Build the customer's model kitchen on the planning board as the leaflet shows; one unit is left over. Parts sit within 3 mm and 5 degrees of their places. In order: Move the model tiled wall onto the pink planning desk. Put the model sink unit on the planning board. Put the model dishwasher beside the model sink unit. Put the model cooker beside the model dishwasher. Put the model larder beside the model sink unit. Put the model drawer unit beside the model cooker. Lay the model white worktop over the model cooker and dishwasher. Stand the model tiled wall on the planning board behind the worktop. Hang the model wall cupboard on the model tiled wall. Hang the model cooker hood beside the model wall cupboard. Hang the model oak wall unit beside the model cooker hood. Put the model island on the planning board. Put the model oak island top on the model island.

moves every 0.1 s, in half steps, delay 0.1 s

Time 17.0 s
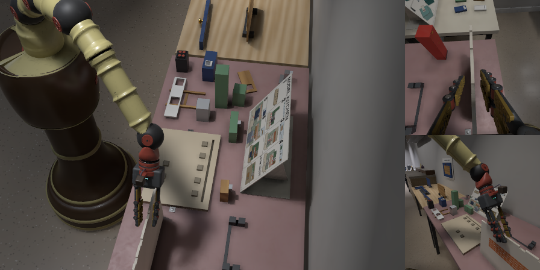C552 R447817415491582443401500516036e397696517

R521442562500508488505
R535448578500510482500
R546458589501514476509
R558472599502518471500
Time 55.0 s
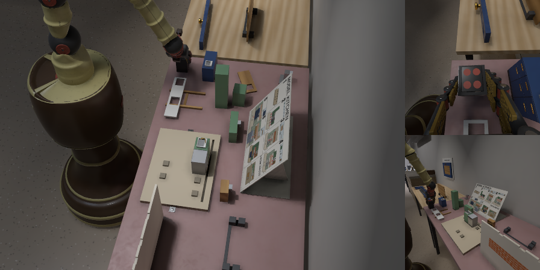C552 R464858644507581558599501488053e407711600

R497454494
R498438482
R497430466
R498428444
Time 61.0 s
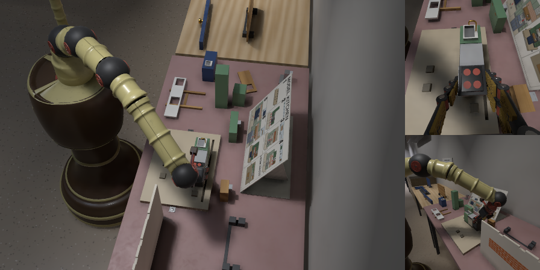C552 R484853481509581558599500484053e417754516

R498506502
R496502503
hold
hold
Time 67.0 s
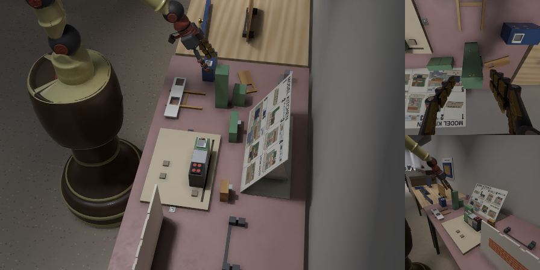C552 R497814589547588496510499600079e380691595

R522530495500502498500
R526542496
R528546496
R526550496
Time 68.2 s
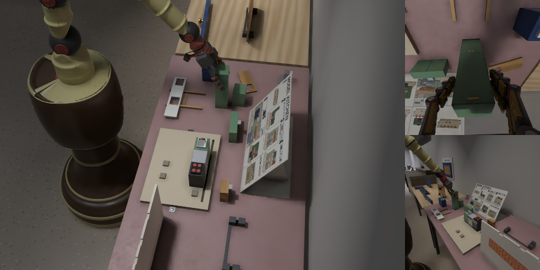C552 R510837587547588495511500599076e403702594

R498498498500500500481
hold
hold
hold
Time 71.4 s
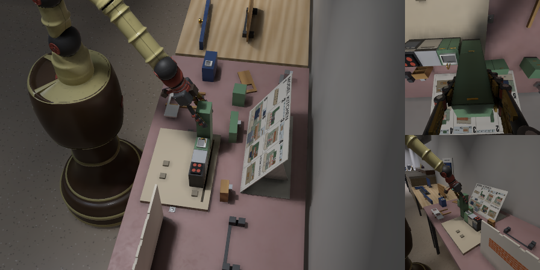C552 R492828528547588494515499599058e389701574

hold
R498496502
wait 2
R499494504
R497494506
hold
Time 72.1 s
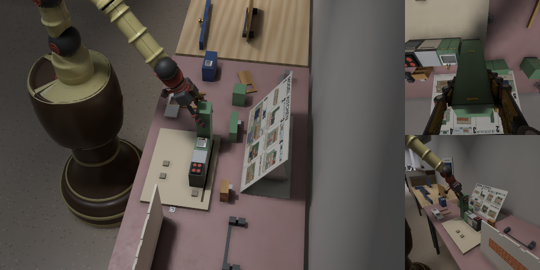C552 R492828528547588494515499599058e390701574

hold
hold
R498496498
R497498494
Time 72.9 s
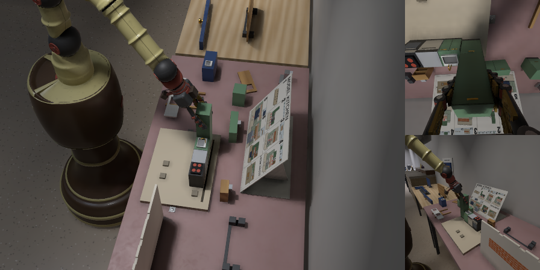C552 R492829527547588494515499599058e390701573

R498506502
R496508503
R496508503
R496508503
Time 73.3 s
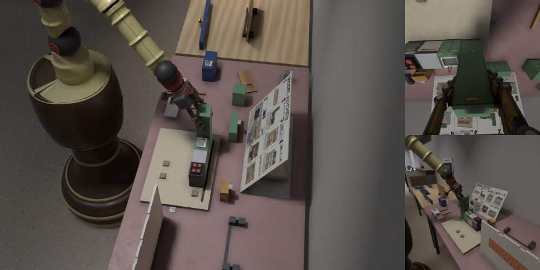C552 R492832527547588494515499599058e391702572

R498506502
hold
R496504503
hold
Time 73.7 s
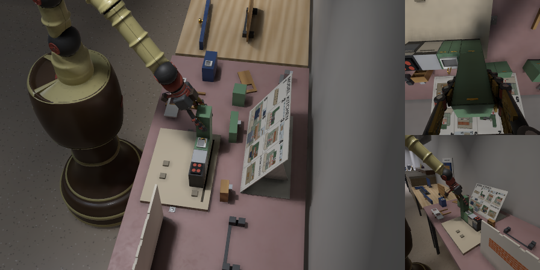C552 R492833527547588493515499599058e391703572

R498504500500500500500
hold
R498496500
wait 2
R496496503
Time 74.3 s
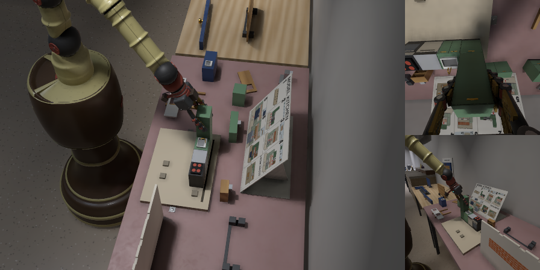C552 R492833526547588494515499599058e391703572

hold
hold
R498496502500500500514
hold
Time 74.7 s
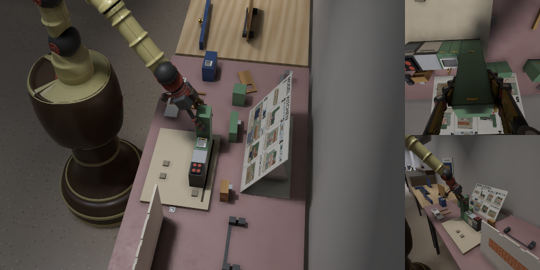C552 R492833527547588493515500599058e391703572

hold
hold
hold
hold
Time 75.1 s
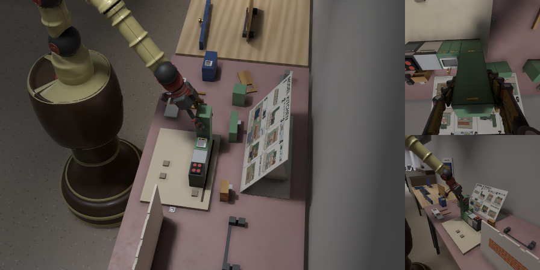C552 R492833527547588493515500599065e391703572

hold
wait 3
R496494501
R492486503
R482470504
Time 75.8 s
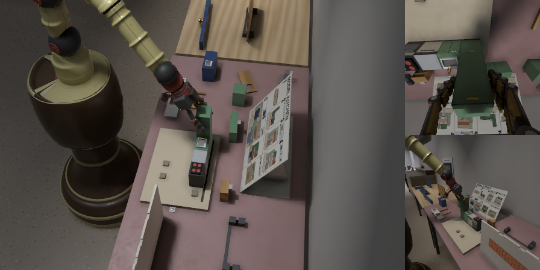C552 R491832526547588493515499599073e391703572

R475456506
R470446504
R469440506
R469436508
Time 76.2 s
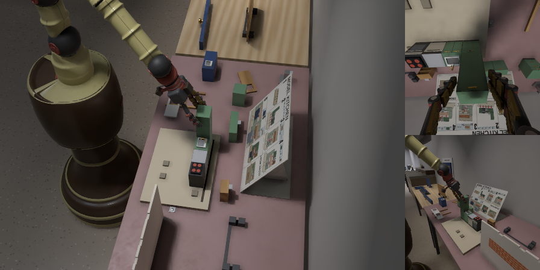C552 R487823527547588493515499599073e385698575

R470436514498500500500
R482438531490494503500
R499444553483486506500
R524464575471476510500
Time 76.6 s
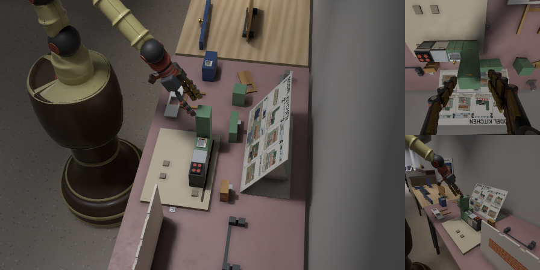C552 R482811532547588491512504599073e375692582

R544486589463468513500
R559504595460464518500
R565512592458464520503
R565518590461464524500
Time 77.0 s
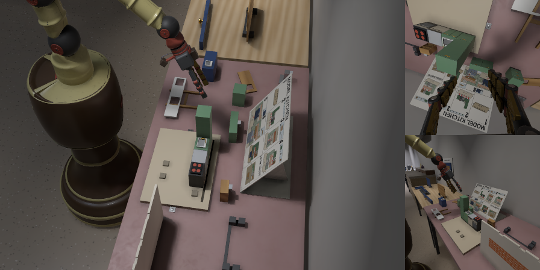C552 R492809550540589477488530595073e378690588

R563520588463464527500
R559524589466464531500
R552528588470464532500
R546530587474466534500
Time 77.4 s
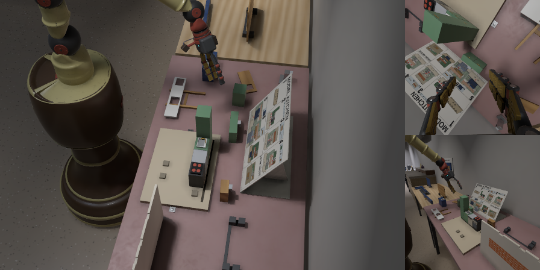C552 R506814568529588462456547577076e394696595

R544530583479466535500
R545530581483468537500
R549528576487468536500
R552524568491470536500
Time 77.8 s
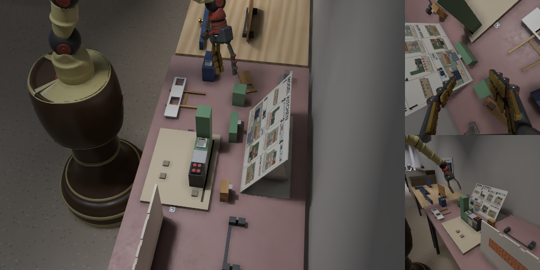C552 R516821586514588454428541556076e413705604

R552524557493472535500
R551538550497472537500
R546554542499470538500
R535568521501470536500
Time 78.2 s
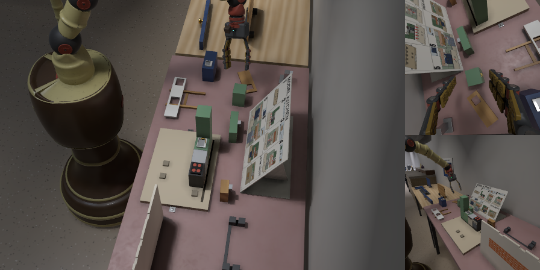C552 R528828598500588452409520537076e432719612

R520572501504474530500
R506562485505484520500
R497548476503492510500
R493528481500496502500
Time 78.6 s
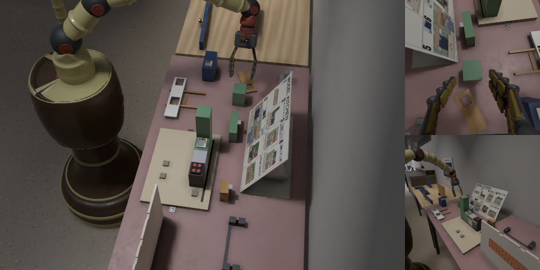C552 R532842599489588453403500523076e444736614

R495512491
R498502498
hold
hold
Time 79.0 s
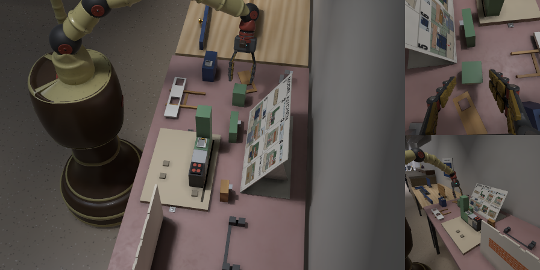C552 R531846597489588453402499521076e445738613

hold
R497496496
hold
R497496496
R497496494
R497496492
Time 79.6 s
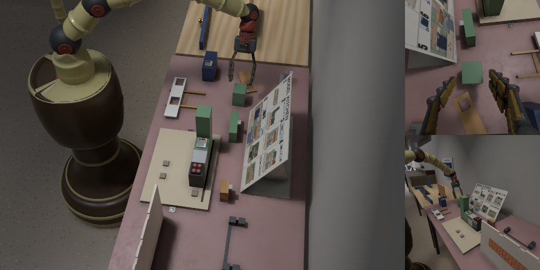C552 R531846597489588453402500521076e445738613

hold
hold
hold
R497500496
R497506492
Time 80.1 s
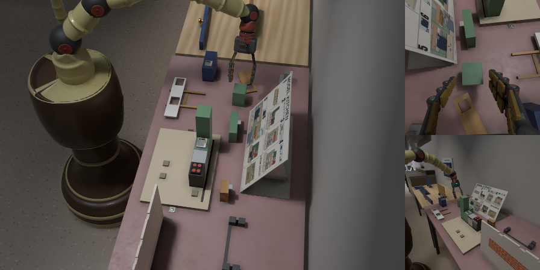C552 R531846596489588453402500521076e445737613

R496518484
R495530476
R492542471500502500500
R492546469500502500487
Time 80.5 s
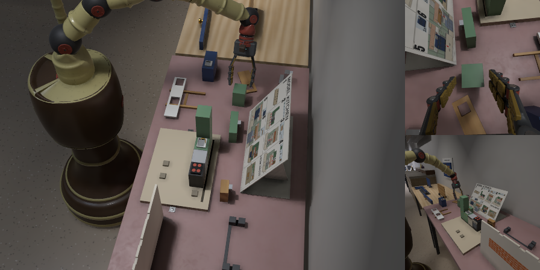C552 R531850594489588453402499521076e446739611

R493536477
R496520486
hold
hold
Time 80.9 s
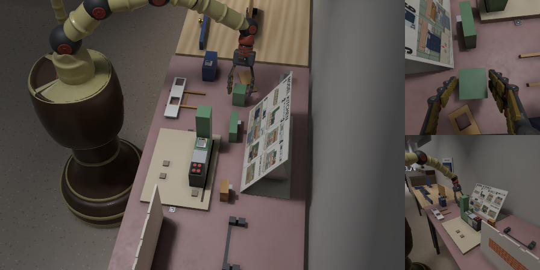C552 R530858589489587453403499522071e448743609

R498496498502500500481
hold
R497496496500500500500
R498496498
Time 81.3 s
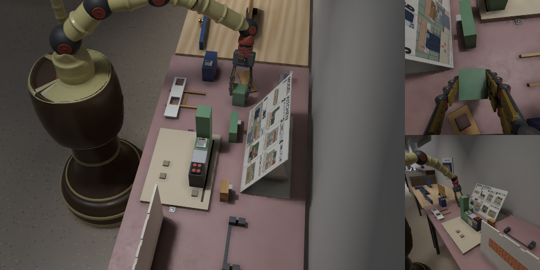C552 R530858589489588453403499522054e448743609

hold
hold
hold
hold
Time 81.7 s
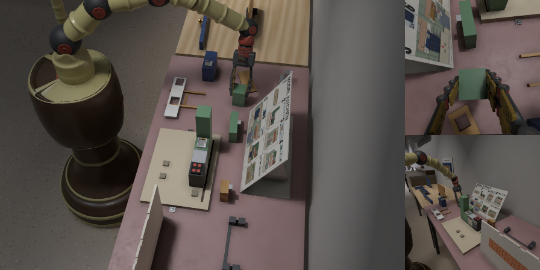C552 R530858589488588453403499522053e448743609

R498492498
R497486496
R497466494
R494448489
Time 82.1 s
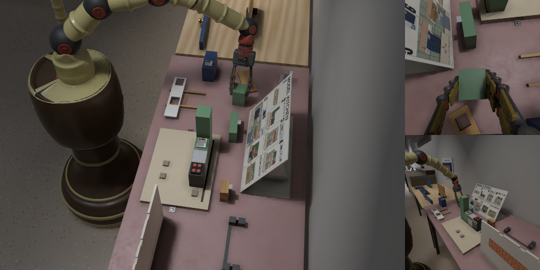C552 R530857589489588453402499522053e448742609

R492430473
R488426453
R485422431500498500500
R483424418
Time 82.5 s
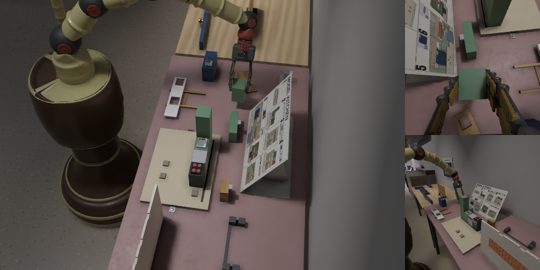C552 R529843582489588453402500522053e444734606

R481422408
R480422402
R480426398
R479430394
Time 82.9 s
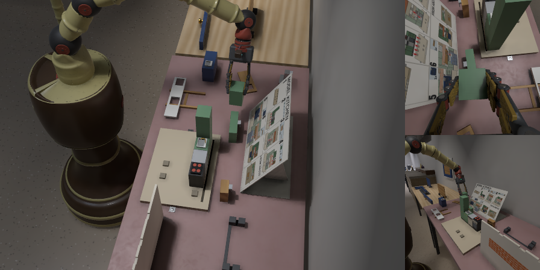C552 R525828563490588453402500521053e437723597

R481436392500498500500
R481444390
R483454389
R485462387
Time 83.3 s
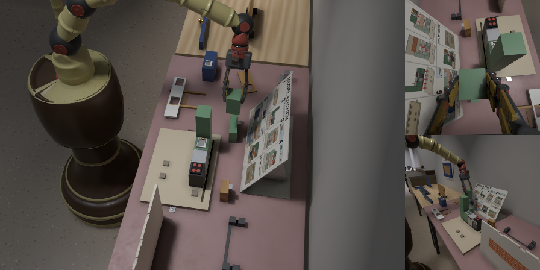C552 R521816540490588454402499520053e431716587

R484470385
R480480382498498500500
R469490379
R459498378
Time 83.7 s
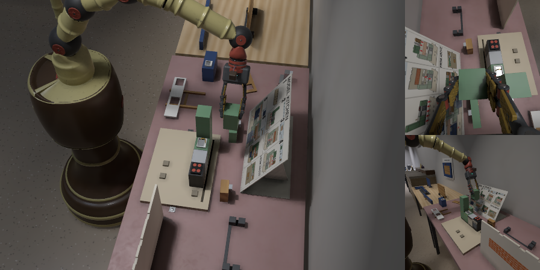C552 R517811516490588454402499519053e428715576

R452506383
R447512390
R441518397498498500500
R438522401
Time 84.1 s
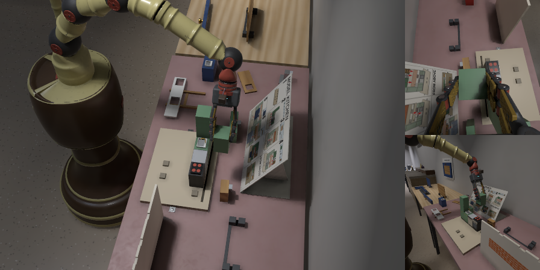C552 R507814491490588454402499519053e424715565

R436526404498498498500
R435530408
R434538416
R436548428
